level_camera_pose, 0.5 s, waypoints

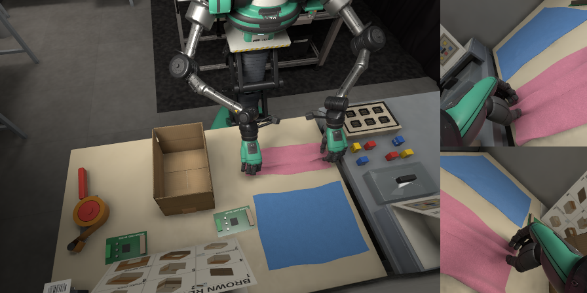R 133 879 433, -1 100 0, 17 0 -99, 18, tips 15 30 125, 21 62 125, 4 63 125, -12 62 121, -28 63 109. L 428 880 485, 1 100 1, -17 -1 99, 19, tips 14 -29 125, 21 -63 125, 4 -64 125, -12 -63 122, -27 -65 109. Base. Camera 1711, 0 86 51, 100 0 0
R533720358499600500517500401018t500500500i500500500m500500500r500500500l500500500 L607720371501600501483499599019t500500500i500500500m500500500r500500500l500500500 B500500500

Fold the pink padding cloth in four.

R536717342500600500517500401039t500491500i500511500m500510500r500512501l501513500 L610717355501600501483499599040t500510500i500489500m500490500r500488500l500489500
